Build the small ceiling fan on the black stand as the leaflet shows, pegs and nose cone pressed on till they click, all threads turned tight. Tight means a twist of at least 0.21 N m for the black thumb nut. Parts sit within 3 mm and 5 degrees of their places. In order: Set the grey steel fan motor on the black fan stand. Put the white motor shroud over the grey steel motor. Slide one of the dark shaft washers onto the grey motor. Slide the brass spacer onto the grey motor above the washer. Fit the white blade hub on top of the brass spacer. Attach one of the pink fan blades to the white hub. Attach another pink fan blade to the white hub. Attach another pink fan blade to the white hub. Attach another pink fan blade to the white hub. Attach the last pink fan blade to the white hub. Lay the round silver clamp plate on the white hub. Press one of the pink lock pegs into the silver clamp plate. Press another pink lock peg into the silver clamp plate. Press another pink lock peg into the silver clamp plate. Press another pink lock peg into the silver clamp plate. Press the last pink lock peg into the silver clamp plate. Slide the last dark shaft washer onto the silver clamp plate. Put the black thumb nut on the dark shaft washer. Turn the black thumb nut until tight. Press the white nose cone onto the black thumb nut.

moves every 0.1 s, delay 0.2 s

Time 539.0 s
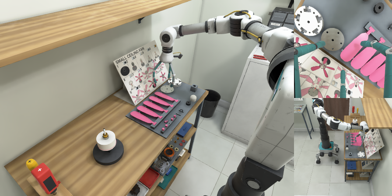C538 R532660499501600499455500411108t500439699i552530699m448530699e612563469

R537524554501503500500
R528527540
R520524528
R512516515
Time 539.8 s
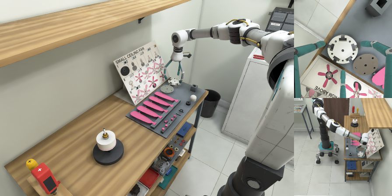C538 R550673527500600500450500413108t500439699i552530699m448530699e613572468

hold
hold
hold
R500497498
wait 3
R501506497
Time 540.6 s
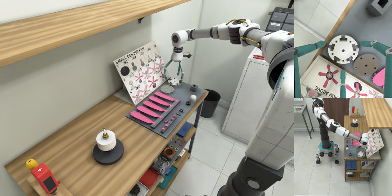C538 R550673527500600500450500413108t500439699i552530699m448530699e613572468

R501513497
R502520497
R502520498
R502514498
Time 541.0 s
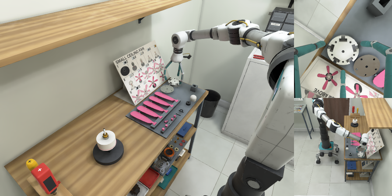C538 R550675527500600500450500413108t500439699i552530699m448530699e612573468

R501507498
hold
R500499498
hold
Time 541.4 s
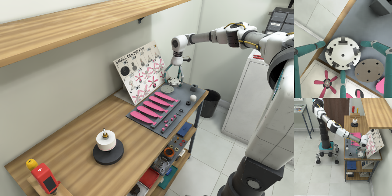C538 R551680527500600500450500413108t500439699i552530699m448530699e611576467

hold
Rt500505500i496497500m505497500
hold
Rt500505500i495498500m505497500
Rt500505500i495498500m505497500
Rt500505500i495498500m505497500
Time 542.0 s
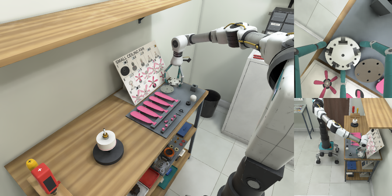C538 R551680527500600500450500413100t500443699i549528699m451528699e611576467

Rt500505500i496497500
Ri495497500m505497500
Rt500510499i486492499m514492499
Rt500517498i478487497m522487497
Rt500518498i477487497m523487497
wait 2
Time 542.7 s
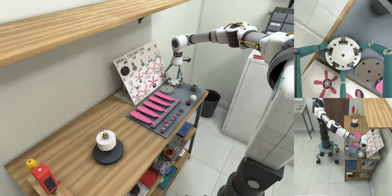C538 R551681527500600500450500413090t500449699i545527699m455526699e611576467

R500489498m523486497
R499479496
R494468488
R487463477
R475466460e508479502
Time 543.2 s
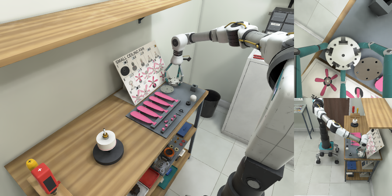C538 R550676526500600500450500413090t500449699i545527699m455526699e613573468

R465472446e501481502
R459477436
R456480432
R456481431
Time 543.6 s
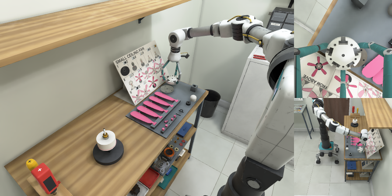C538 R543668515500600501450500413090t500449699i545527699m455526699e615568468

R456481431
R455481431
R455481431e470491499
R455481431
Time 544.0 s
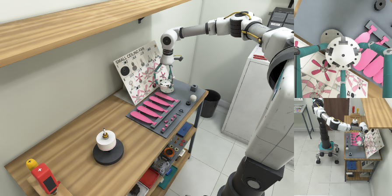C538 R529662494500600501450501413090t500449699i545527699m455526699e612564468

R456481431m523487497
R456481431
R456482431
R455482431
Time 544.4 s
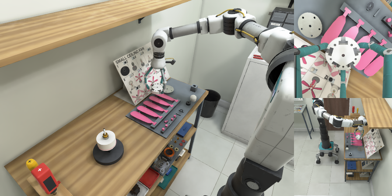C538 R515657472500600501450501413090t500449699i545527699m455526699e602560468

R455482431499500500500
R455481431
R455481431e449491481
R456482431
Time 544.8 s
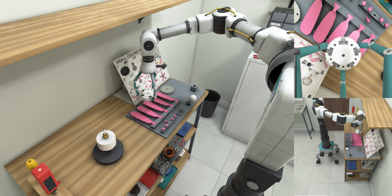C538 R501651450500600500450500413090t500449699i545527699m455526699e588558464

R456482431
R456483431
R455482431
R455481431
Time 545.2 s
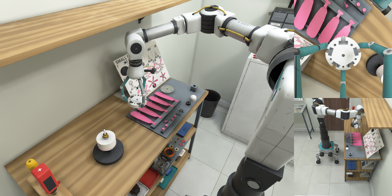C538 R485645426500600500450500413090t500449699i545527699m455526699e567555455

R456482431
R456484431500500501500
R456486431
R457491434
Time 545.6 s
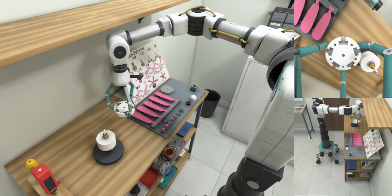C538 R473641407500600500450500413090t500449699i545527699m455526699e554554446

R460495438
R469501452t500516499i477487497m524488497
R479505466
R489505482
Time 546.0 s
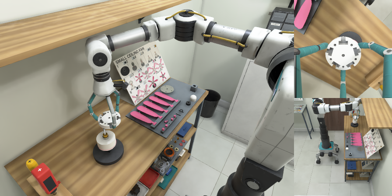C538 R459638387500600500450500413090t500449699i545527699m456526699e539554430

hold
hold
Rm523486497
hold
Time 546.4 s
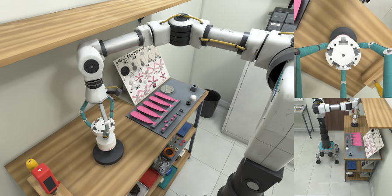C538 R455640381500600500450500414090t500449699i545527699m456527699e534555422

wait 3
R501500499
hold
hold
R500500499
R500501498i476488497
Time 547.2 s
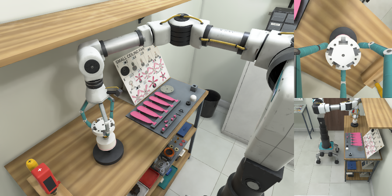C538 R455640381499600500450499413090t500449699i545527699m456527699e534556423

R500502498
R500502498
R500503499
R501503499
R501504499
